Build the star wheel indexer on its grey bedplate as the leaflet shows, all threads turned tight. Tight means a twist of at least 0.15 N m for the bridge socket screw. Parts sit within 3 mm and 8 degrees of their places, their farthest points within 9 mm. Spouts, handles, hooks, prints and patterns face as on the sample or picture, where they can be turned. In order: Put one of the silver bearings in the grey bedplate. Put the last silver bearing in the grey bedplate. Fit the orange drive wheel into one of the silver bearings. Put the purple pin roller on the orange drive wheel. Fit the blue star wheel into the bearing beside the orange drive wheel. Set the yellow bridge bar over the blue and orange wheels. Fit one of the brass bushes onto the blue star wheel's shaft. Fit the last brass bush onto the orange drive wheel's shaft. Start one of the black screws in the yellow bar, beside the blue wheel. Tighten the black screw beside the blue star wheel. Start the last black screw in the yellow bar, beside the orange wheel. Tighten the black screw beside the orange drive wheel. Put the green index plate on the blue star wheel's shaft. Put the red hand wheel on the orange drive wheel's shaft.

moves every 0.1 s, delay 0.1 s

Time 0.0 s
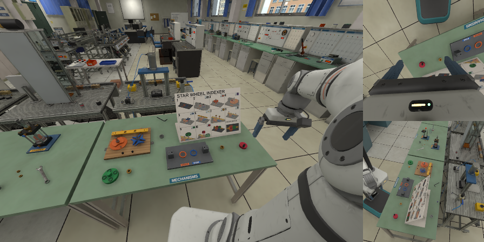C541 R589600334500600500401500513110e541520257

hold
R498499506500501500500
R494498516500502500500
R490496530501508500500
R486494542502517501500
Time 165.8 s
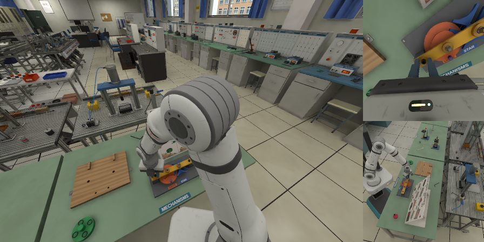C541 R462665321500600500600500507021e505532286

R500499500500447500500
R500500500500466500500
R500500500500486500500
R500500500
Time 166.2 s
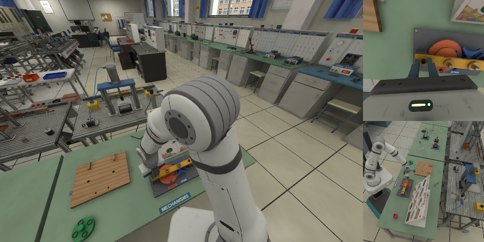C541 R462665322500600500579500561021e505532286

hold
R500500500500500500479
hold
hold
hold
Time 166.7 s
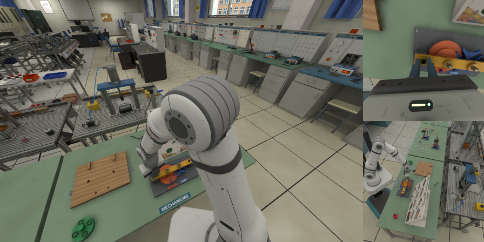C541 R462665322500600500578500562013e505532286

hold
hold
R500500500500504500500
R500500500500522500500
R500500500500542500500
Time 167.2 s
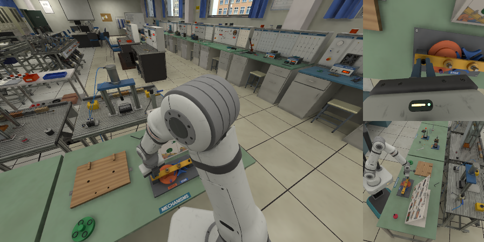C541 R462665322500600500579500561011e505532286

R500500500500553500500
R500500500500556500500
R500500500500556500500
R500500500500556500500
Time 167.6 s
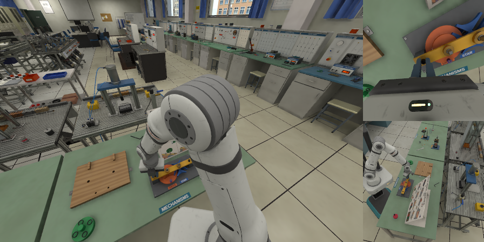C541 R462665322500600500600500499011e505532286

R500500500500556500500
R500500500500556500500
R500500500500556500500
R500500500500556500500
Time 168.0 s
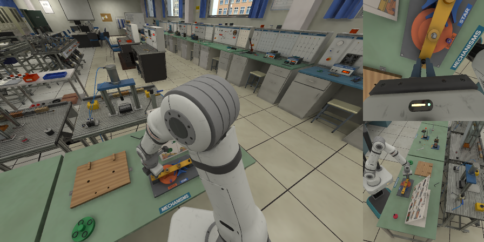C541 R462665322500600500570500429011e505532286

R500500500500556500500
R500500499500556500500
R500500499500557500500
R500499499500557501500
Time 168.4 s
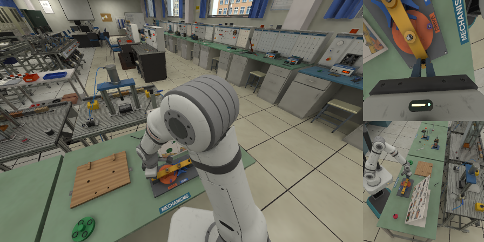C541 R462665322500600500499500400011e504532286

R500499499500556501500
R500499499500556500500
R500499499499556500500
R500499499499556500500
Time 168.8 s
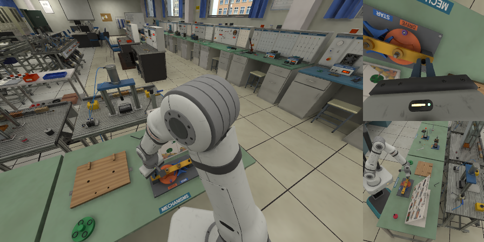C541 R462665322500600500428500430011e505532285

R500499499500556501500
R500499499500556501500
R500499499500556501500
R500499499499556501500
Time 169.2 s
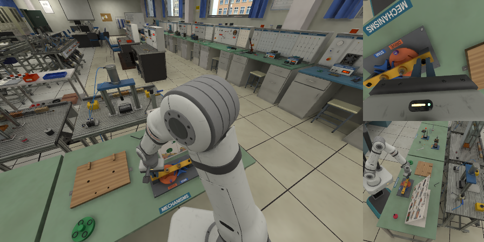C541 R462665322500600501400500501011e504532285

R500499499499556501500
R500499499500556501500
R500499499500556500500
R500499499500556501500
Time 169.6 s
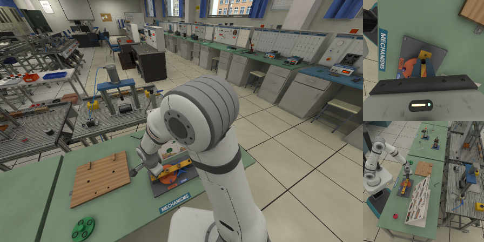C541 R462665322500600500430500572011e505532286

R500499499500557501500
R500499499500557501500
R500499499500556500500
R500499499500552500500
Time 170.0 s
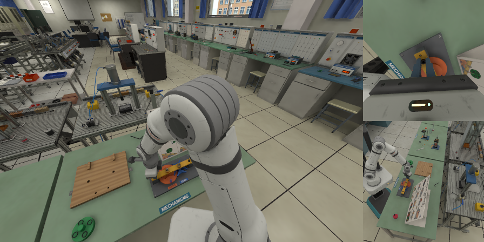C541 R462665322500600500502500600011e505532286

R500499499500534500500
R500499499500514500500
hold
hold
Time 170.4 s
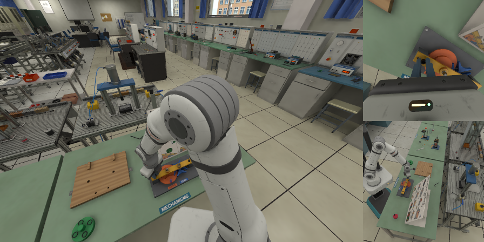C541 R462665322500600500549500587011e504532286

R500499499500500500510
R500500499500496500500
R500500499500478500500
R500500500500458500500
R500500501500446500500
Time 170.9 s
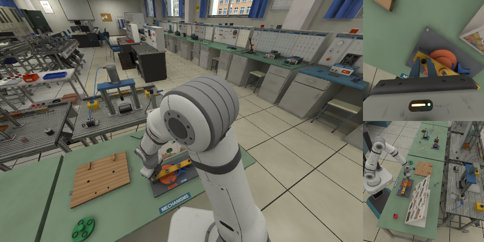C541 R462665321500600500540500592021e504532286

R500500500500444500500
R500500500500444500500
R500499500500444500500
R500499500500444500500
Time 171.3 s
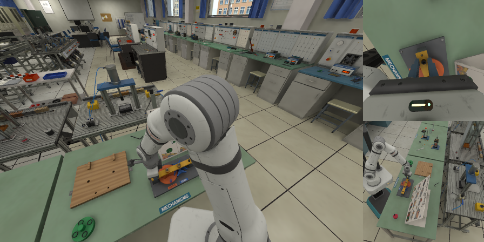C541 R462666322500600500465500594021e505532286

R500500500500444499500
R500500500500443499500
R500500500500443500500
R500500500500444500500
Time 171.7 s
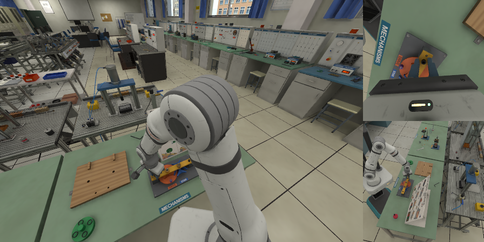C541 R462665322500600500409500542021e504532286

R500500500500444500500
R500500500500444500500
R500500500500444500500
R500500500500444500500
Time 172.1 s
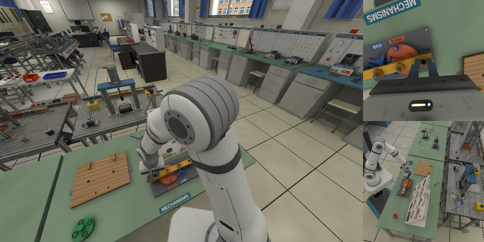C541 R462665322500600500406500465021e505532286

R500500500501444499500
R500500500501444500500
R500499499500444500500
R500499500500444500500
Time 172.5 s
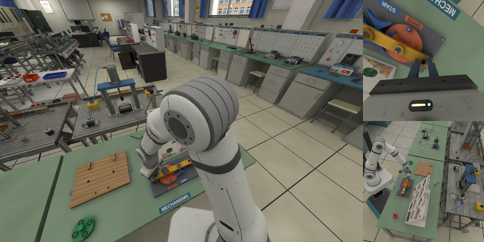C541 R462666322500600500459500409021e504532286

R500500500500444499500
R500500500500444500500
R500500500500444500500
R500500500501444500500
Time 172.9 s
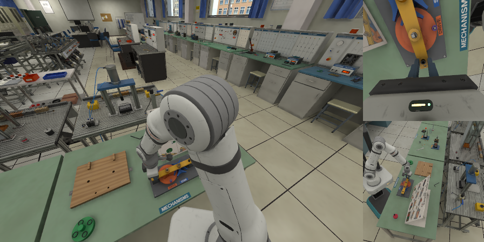C541 R462665321500600500535500406021e504532286

R500500500501444500500
R500500500500444500500
R500499500500444500500
R500500500500444500500
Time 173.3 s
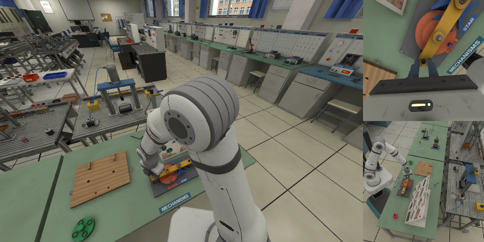C541 R462665322500600500591500459021e504532286

R500500500500444500500
R501500500500444500500
R500499500501447500500
R500499500501465500500
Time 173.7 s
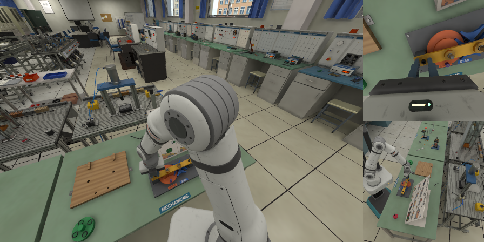C541 R462666322500600499594500535021e504532286

R500500500
hold
hold
R500500500500500500479
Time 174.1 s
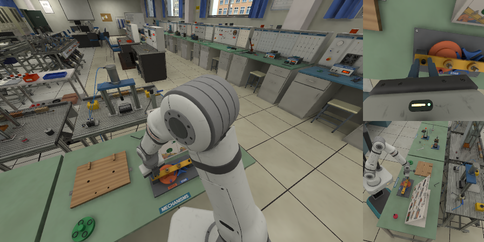C541 R462665322500600500578500562021e505532286

hold
hold
hold
hold
hold
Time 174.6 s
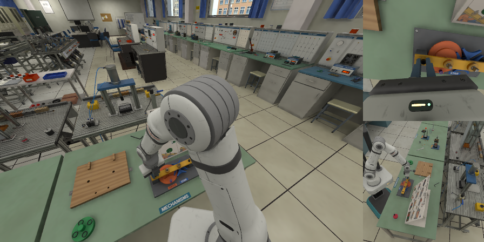C541 R462666322500600500578500562012e504532286

R500499500500504500500
R500499500500522500500
R500499500500542500500
R500499500499553500500
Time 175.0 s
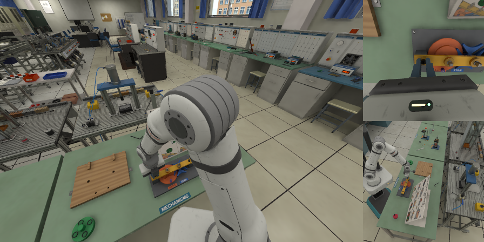C541 R462666322500600500589500546012e505532286

R500499500499555500500
R500499500500556500500
R500499500500556500500
R500499500500556500500
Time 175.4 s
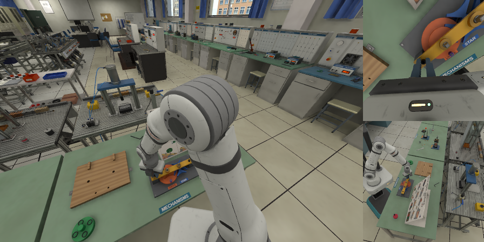C541 R462666322500600500596500470012e504532286

R500499500500556500500
R500499500500556500500
R500499500500556500500
R500499500500556501500
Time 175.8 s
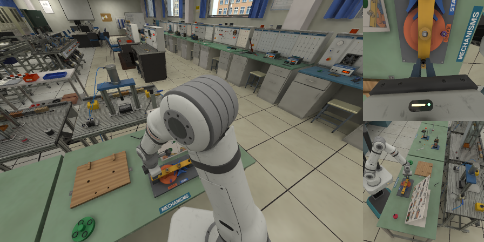C541 R462666322500600500547500412012e504532286

R500499500500556501500
R500499500500556500500
R500499499500556500500
R500499499500556500500
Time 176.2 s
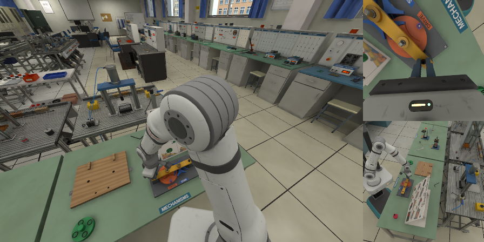C541 R462666322500600500471500404012e504532286

R500499499500556500500
R500499499500556500500
R500499499500556500500
R500499499500556500500
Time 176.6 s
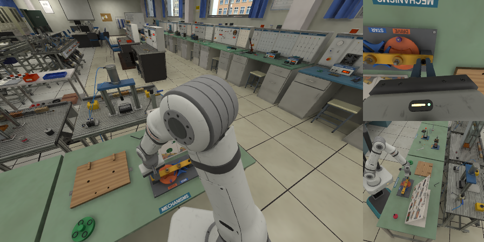C541 R462666322500600500412500453012e504532286

R500499499500556501500
R500499499500556501500
R500499499500556501500
R500499499500556501500
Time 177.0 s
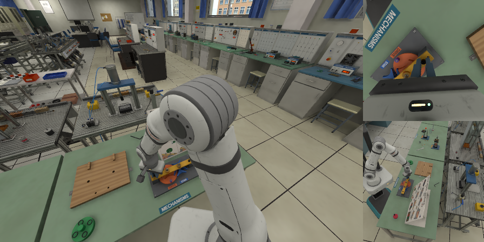C541 R462666322500600500404500529012e504532286

R500499499500556501500
R500499499500556501500
R500498499499556501500
R500498499499556501500
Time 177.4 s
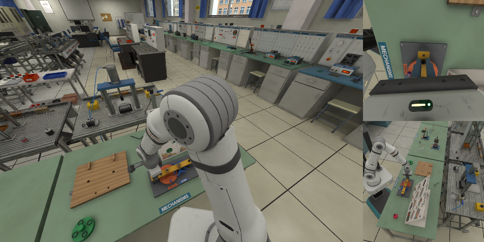C541 R462666322500600500453500588012e504532286

R500498499500556500500
R500498499500556500500
R500498499500553500500
R500498499500535500500
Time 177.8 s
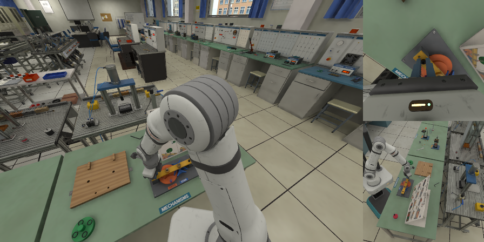C541 R462666321500600500529500596012e504532286

hold
hold
hold
R500498500500500500510
R500499500500500500509
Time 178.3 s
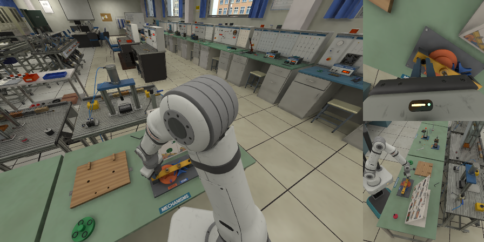C541 R462666321500600500549500587012e504532286

hold
hold
R500500499500488500500
R500500499500466500500
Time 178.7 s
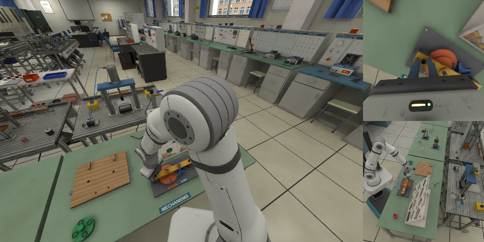C541 R462666322500600500548500588021e504532286

R500500500500449500500
R500500500500443500500
R500500500500443500500
R500500500500443500500
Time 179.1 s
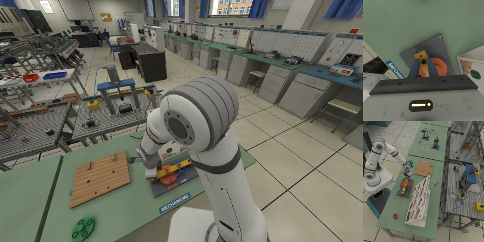C541 R462666321500600500481500598021e504532286

R500499500500443500500
R500500500500443499500
R500500500500443499500
R500500500500442500500
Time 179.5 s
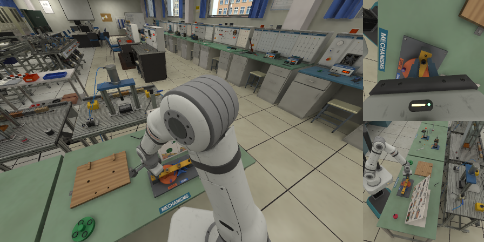C541 R462666322500600500417500555021e504532286

R500500500500442500500
R501500500500443500500
R500500500500443500500
R500499500500443500500
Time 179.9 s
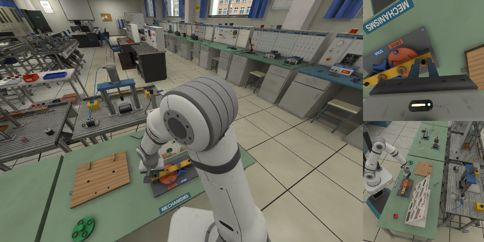C541 R462666322500600500402500478021e504532286

R500499500500443500500
R500500500501443500500
R500500500501442500500
R500500500500442500500
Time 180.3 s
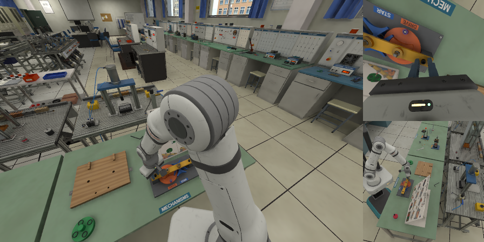C541 R462666322500600500448500415021e504532286

R500499500500443499500
R500500500500443499500
R500500500500442500500
R500500500500443500500
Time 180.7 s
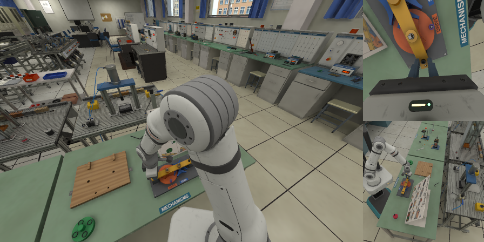C541 R462666322500600500526500403021e504532286

R500500500500443500500
R500500499501443500500
R500500500501442500500
R501499500500442500500
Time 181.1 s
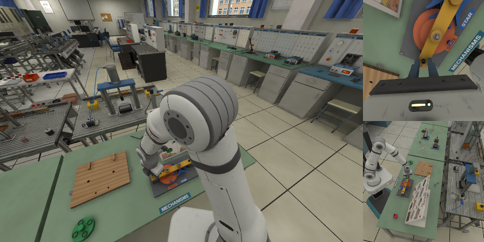C541 R462666321500600500587500451021e504532286

R500499500500455500500
R500500500500476500500
hold
hold
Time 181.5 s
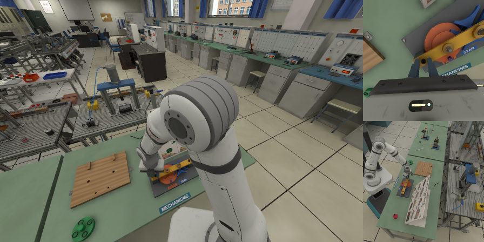C541 R462666322500600500600500501021e504532286

hold
R500500500500501500479
hold
hold
hold
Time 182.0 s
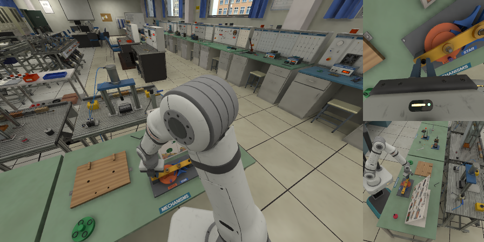C541 R462666322500600500600500500013e504532286

hold
hold
R500499500500512500500
R500499500500533500500
R500499500500549500500
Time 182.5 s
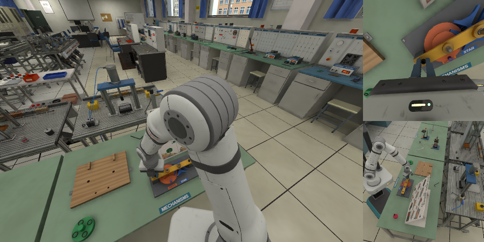C541 R462666321500600500600500495012e504532286

R500499500500555500500
R500499500500557500500
R500499500500557501500
R500499500500557501500
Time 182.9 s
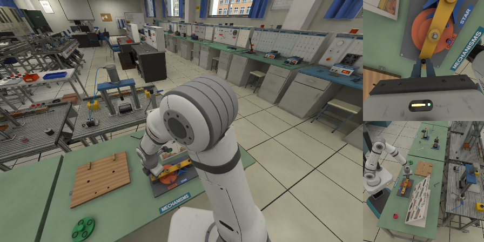C541 R462666322500600500571500430012e504532286

R500499500500557500500
R500499500500557500500
R501499500500557500500
R501499499500557500500
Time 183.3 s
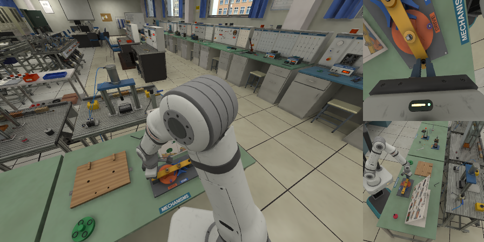C541 R462666322500600500499500400012e504532286

R500499499500557501500
R500499499500558501500
R500499499499558500500
R500499499499557500500
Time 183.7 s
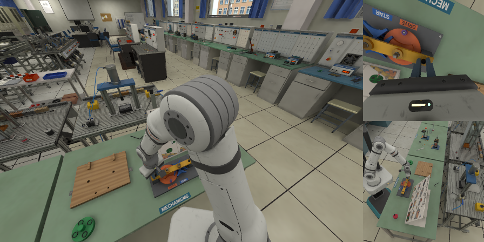C541 R462666322500600501429500430012e504532286

R500499500500557501500
R500499500500558501500
R500499500500559500500
R500499500499558500500
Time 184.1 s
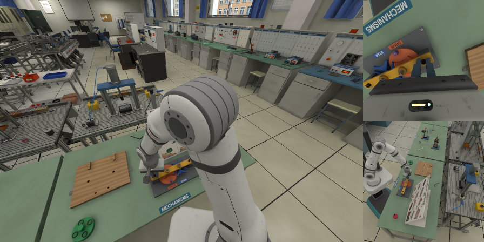C541 R462666322500600500400500502012e504532286

R500500500500557500500
R500500500500557501500
R500500500500558500500
R500500500500559500500
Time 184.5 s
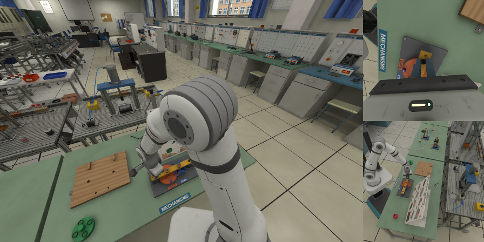C541 R462666322500600500431500572012e504532286

R500500500500558500500
R500500500500557500500
R501500500500557500500
R500500499500546500500
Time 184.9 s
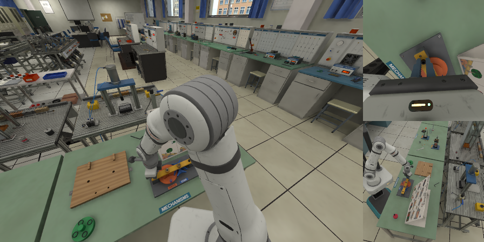C541 R462666322500600500504500600012e504532286

R500500499500525500500
hold
R500499499500502500500
hold
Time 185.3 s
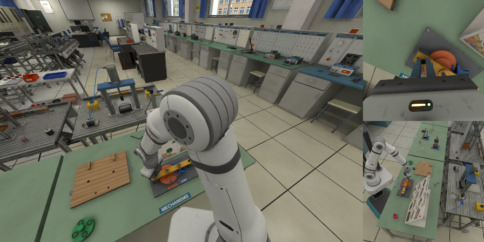C541 R462666322500600500543500590012e504532286

hold
hold
R500499499500500500510
R500499499500500500509
hold
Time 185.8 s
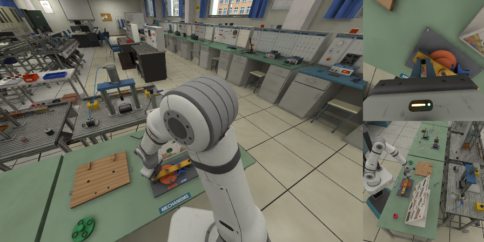C541 R462666322500600500544500590012e504532286

hold
hold
hold
R500500500500488500500
R500500500500467500500
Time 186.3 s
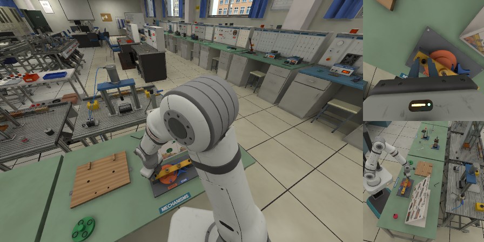C541 R462665321500600500545500590021e504532286

R500500500500450500500
R500500500500444500500
R500500500500443500500
R500500500500443500500
